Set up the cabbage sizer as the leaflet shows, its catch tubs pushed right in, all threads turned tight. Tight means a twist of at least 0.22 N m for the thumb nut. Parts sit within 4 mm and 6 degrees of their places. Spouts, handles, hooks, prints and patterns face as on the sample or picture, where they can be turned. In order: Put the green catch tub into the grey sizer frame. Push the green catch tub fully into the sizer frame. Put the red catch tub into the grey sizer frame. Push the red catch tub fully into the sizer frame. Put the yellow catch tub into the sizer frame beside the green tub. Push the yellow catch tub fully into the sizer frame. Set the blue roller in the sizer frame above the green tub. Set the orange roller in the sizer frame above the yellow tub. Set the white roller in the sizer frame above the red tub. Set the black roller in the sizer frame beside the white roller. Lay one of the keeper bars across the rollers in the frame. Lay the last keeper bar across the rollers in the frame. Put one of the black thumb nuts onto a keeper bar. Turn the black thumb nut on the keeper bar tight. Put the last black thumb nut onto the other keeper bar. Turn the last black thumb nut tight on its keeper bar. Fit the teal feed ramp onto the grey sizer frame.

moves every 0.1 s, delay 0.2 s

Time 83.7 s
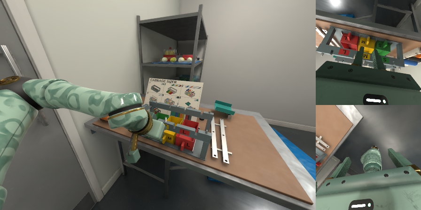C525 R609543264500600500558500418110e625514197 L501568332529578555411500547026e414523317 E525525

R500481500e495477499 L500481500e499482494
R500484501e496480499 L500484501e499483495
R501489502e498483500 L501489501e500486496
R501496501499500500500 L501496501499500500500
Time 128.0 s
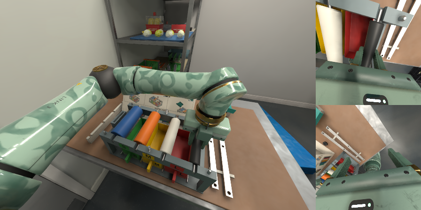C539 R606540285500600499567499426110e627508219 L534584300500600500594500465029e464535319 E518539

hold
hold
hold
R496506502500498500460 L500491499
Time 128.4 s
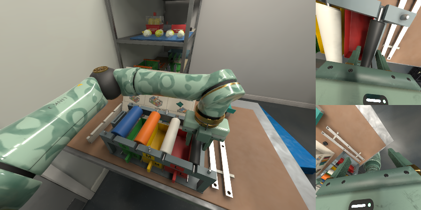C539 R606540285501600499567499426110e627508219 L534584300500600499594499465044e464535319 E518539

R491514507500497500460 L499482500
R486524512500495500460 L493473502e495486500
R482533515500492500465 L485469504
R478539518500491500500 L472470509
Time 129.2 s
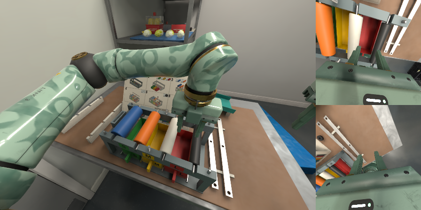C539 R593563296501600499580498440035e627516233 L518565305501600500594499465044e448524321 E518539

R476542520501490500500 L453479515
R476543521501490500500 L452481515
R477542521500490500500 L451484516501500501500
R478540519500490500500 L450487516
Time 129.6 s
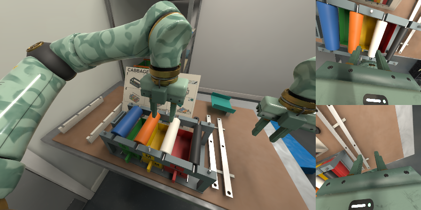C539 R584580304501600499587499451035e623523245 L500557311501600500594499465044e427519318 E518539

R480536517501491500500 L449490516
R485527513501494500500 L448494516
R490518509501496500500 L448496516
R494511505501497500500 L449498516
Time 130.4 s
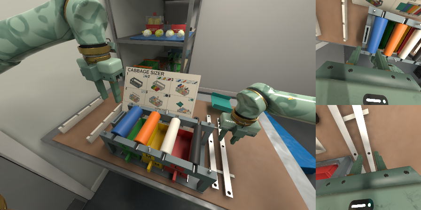C539 R572601314501600500594499467035e616532258 L457551325501600501594499465044e391520300 E518539

L484500505500500500500
L493500502
hold
hold
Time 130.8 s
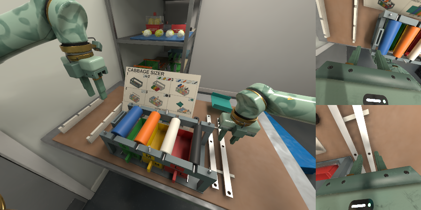C539 R572601314501600500594499467035e616532258 L447551328501600501594499465044e387522296 E518539

R500507499
R500514499499499499500
R500518499
R500517499
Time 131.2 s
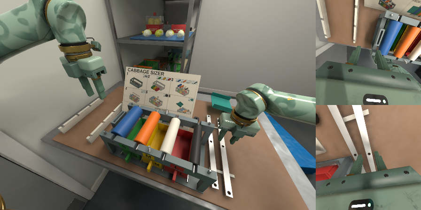C539 R572604313502600499594498467035e616534258 L447551328501600501594500465044e387522296 E518539

R501512499
R501507499
hold
hold
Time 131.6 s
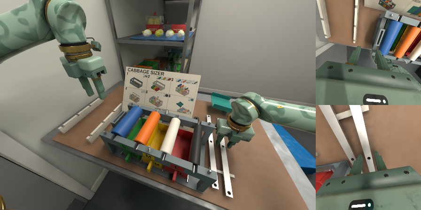C539 R572609313502600499595498468035e616537259 L447551328501600501594500465044e387522296 E518539

hold
R500499500500500500465
hold
hold
hold
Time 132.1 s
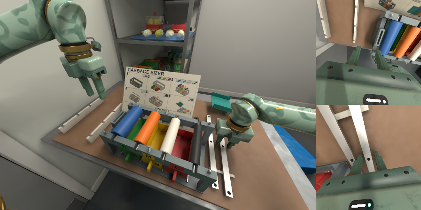C539 R572610313502600499595498468019e616537259 L447551328501600501594500465044e387522296 E518539

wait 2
R499491499
R499481499
R500469499
R500460499
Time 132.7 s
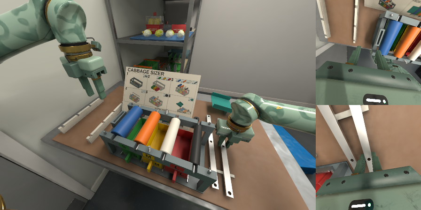C539 R572607313502600499595498468019e616535258 L447551328501600501594500465044e387522296 E518539

R499452500
R498447501500501500500
R494446501500505500500
R487448502500510500500
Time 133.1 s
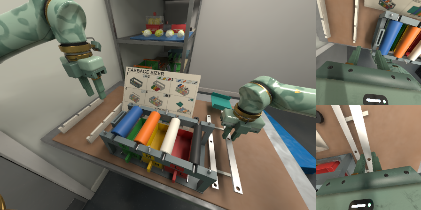C539 R572587313502600499594498467019e615524256 L447551328501600501594500465044e387522296 E518539

R478456506500520500500
R470467509500530500500
R463478511500534500500 L499500500
R459486511501534500500
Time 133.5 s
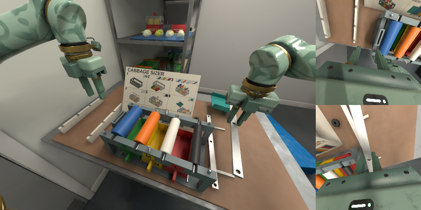C539 R565569316502600499584498446019e608515260 L447551328501600501594500465044e387522296 E518539

R457493512501534500500
R457497512501534500500
R456500512500535500500
R456500513501535500500
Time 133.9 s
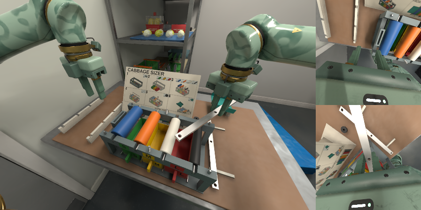C539 R548564321502600499546498411019e595513270 L447551328500600501594500465044e387522296 E518539

R456500513501535500500
R457499513501534501500
R457499513501530501500
R458501512501525500500
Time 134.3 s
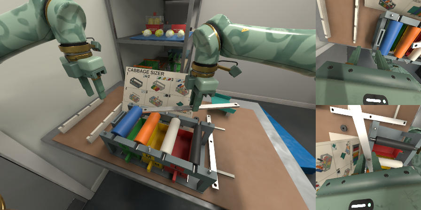C539 R526564327501600498489499401019e578515278 L447551328500600501594500465044e387522296 E518539

R467506509501515500500
R479511506e481514507
R492511504e494513504
R498509501500500500500e499506501
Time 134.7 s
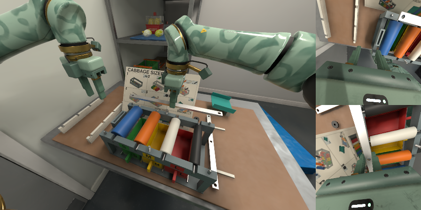C539 R512567331501600499465499406019e564519282 L447552328501600501594500465044e387522296 E518539

R500505499
R500503499
hold
hold
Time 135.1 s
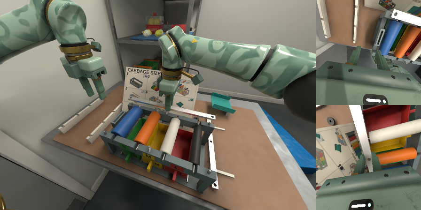C539 R511570331501600499465499406019e564520282 L447552328501600501594500465044e387522296 E518539

hold
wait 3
R500498499
hold
hold
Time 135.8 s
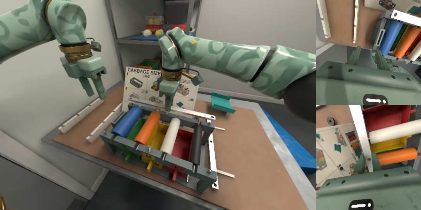C539 R511570331501600499465499406019e564520282 L447552328501600501594500465044e387522296 E518539

hold
R501503500501500501500
R501506500
R501507499
R500506499
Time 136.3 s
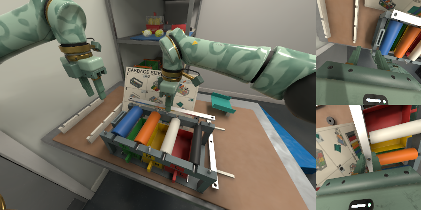C539 R512571331500600500465500406019e565521282 L447552328501600501594500465044e387522296 E518539

hold
hold
hold
R500503500
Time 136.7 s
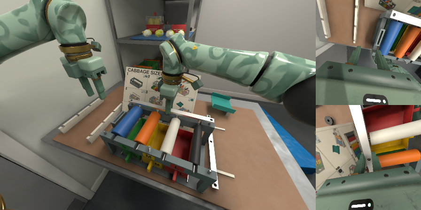C539 R512573331500600500465500406019e565523283 L447552328501600501594500465044e387522296 E518539

R500507500
R500509499
R500508499
R500506499
R500505499500500500512
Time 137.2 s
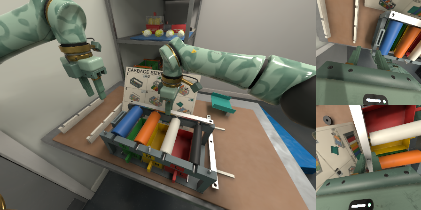C539 R512577331500600500465500406019e566525283 L447552328501600501594500465044e387522296 E518539

hold
R500500500
hold
hold
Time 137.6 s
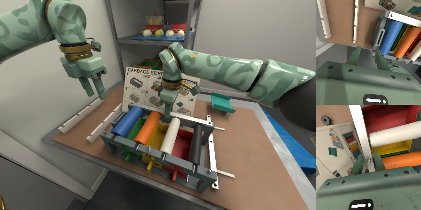C539 R512578331500600500465500406031e566526283 L447552328501600501594500465044e387522296 E518539

hold
R500491499
R501482499
R505474499500501500500
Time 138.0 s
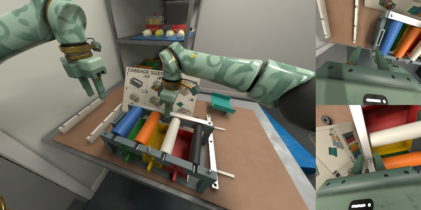C539 R512577331500600500465500406031e566525283 L447552328501600501594500465044e387522296 E518539

R513470501500503500500
R527474502500510500500
R541482504500518500500
R549492505500526500500
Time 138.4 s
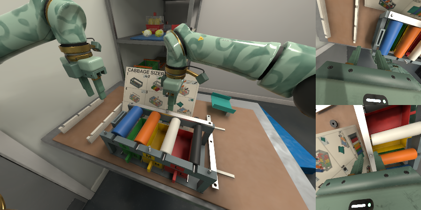C539 R518566332500600500459500409031e569518281 L447552328501600501594500465044e387522296 E518539

R551500505500531500504
R549511504500533500500
R545521504500533500500e531518494
R539530504500533500500e526526497
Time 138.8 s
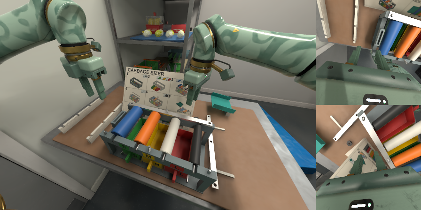C539 R539566334500600500424500435035e584519277 L447552328501600501594500465044e387522296 E518539

R535537504500533499500
R531542503500532499500
R529542503500532500500
R526540503500531500500
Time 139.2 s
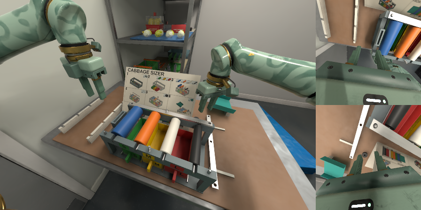C539 R554581336500600500402500478035e594531275 L447552328501600501594500465044e387522296 E518539

R524537503500528500500
R518528501500522500500
R513519501500515499500
R508511500500509499500
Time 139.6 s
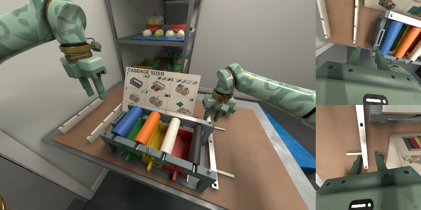C539 R564597337500600500402500519035e599541273 L447552328501600501594500465044e387522296 E518539

R504506500500505500500
hold
hold
hold
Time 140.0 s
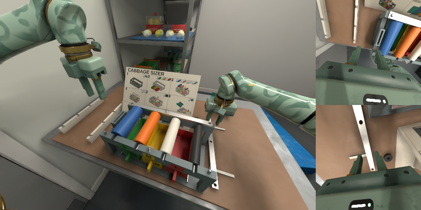C539 R567601338500600500404500528035e600543273 L447552328501600501594500465044e387522296 E518539

hold
R500507500501500499500
R500515500
R500518500
R500517500
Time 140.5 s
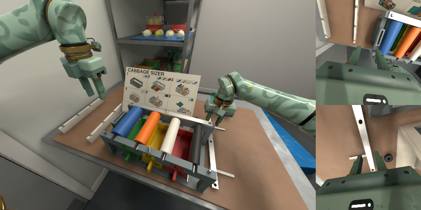C539 R567604338501600501404501528035e600545273 L447552328501600501594500465044e387522296 E518539

R499513499
R500507500
hold
hold
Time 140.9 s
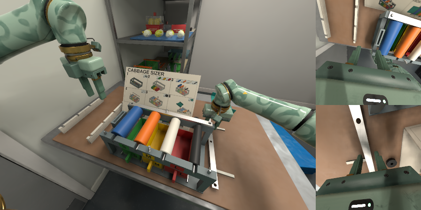C539 R567609338501600501404501528035e599548273 L447552328501600501594500465044e387522296 E518539

R499500499500500500465
hold
hold
R500499500
